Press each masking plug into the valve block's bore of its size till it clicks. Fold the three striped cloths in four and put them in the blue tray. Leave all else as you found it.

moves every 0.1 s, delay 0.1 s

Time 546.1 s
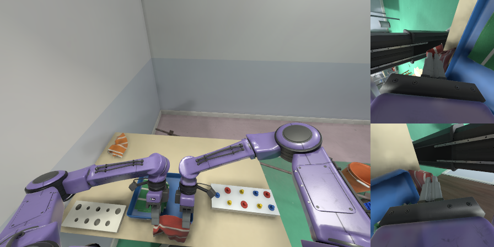C544 R500650268494573432493432427004e576568302 L471649270497572431506569572004e392606285 E503544

R503505524504500499500e501502500 L502504524504500499500
R502505524505500499500 L502505524505500499500
R502506524506500499500 L502506524506500500500
R502506523506500500500 L502507524506500500500e505503503
R502507523506500500500 L502508523506500500500
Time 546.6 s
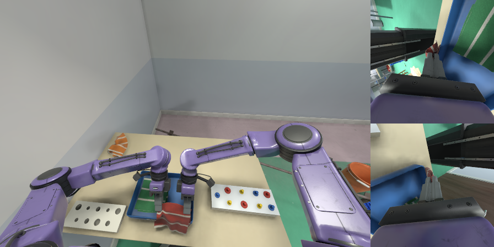C544 R501652279494578437492437423004e576568302 L472652281498577436507564577004e394605288 E503544

R502509523506500499500 L502509523506500499500
R502510522506500499500 L502510522506500499500
R502510520506500499500 L502511520506500499500
R502510517505500500500 L501510516505500500500
R501508513504500500500 L501508512504500500500
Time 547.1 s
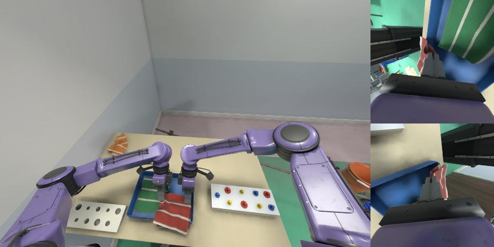C544 R502657289495583445492444417004e575568302 L473656291499582443508557582004e397606289 E503544

R501506508 L501506509503500500500
R501503505502500500500 L501504505
R500502502 L500502502e500504498
L500500500501500500500
hold
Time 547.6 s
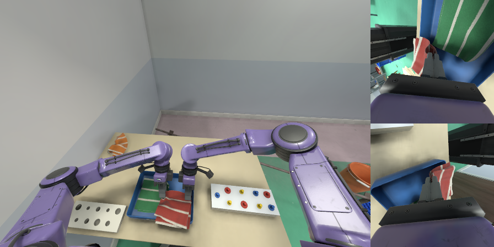C544 R502659292495585447492447416004e574568302 L474658294499584446507554584004e398607289 E503544

hold
L500500500
hold
hold
hold
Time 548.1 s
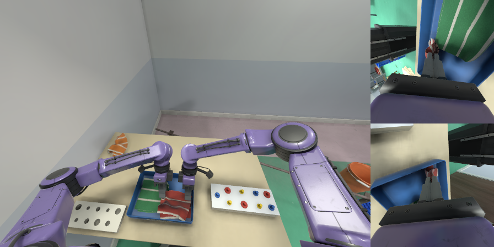C544 R502659292495585447492447416004e574568302 L474658294499584446507554584004e398608289 E503544

R501501502 L500501502501500500500
R501503504501500500500 L500503504502500500500
R501506507503500499500e501503500 L501506507503500500500
R501508510504500499500 L501508510503500500500
R501510513505500499500 L501511513504500499500
R502512514505500500500 L501512514505500499500
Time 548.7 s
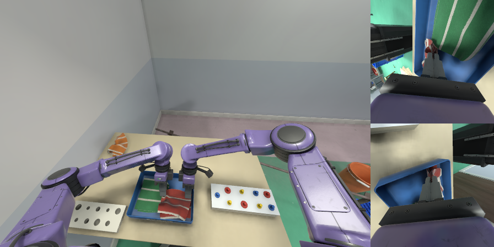C544 R503661295496587450492450414004e574569302 L474660297499586449507551586004e399608289 E503544

R502514515505500500500 L501514515506500499500
R501515514506500500500 L501514515507500500500
R501515515506500499500 L501515514507500500500e504510496
R501515514506500499500 L501515514506500500500e505511495
R502515514506500499500 L501515513506500499500
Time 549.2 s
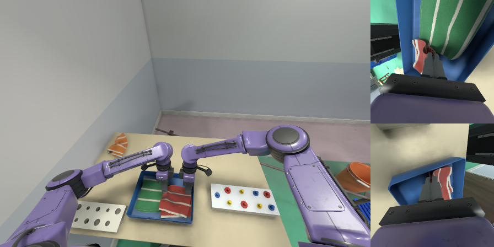C544 R503667301496590457491457410004e572571303 L474667304499590457508543590004e400611288 E503544

R502515514506500500500 L501515514506500499500
R502515513506500500500 L501516514506500499500
R501515513506500500500 L501516513506500500500
R501514512506500499500e496507501 L501514512506500500500
R501512511505500499500 L501512510506500500500
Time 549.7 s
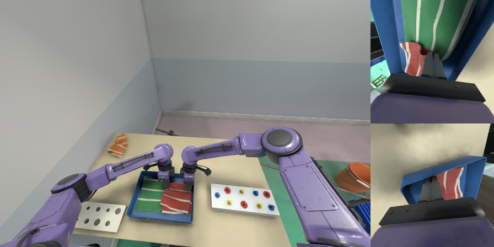C544 R504675307497594466491466407004e570574303 L475674310500593464508535593004e402615287 E503544

R501509508504500500500 L501509507505500499500
R501507505503500500500 L501507505
L500504503
R500501501 L500502502501500500500
R500500501501500500500
